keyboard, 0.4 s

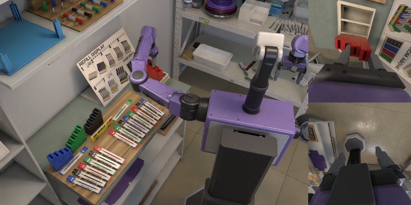R 636 969 1048, 0 100 0, 97 0 -25, 94. L -43 1117 1364, 0 100 0, -83 1 56, 53. Base. Camera 1265, -1 73 68, 100 1 0

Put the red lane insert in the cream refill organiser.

L> f5 x13
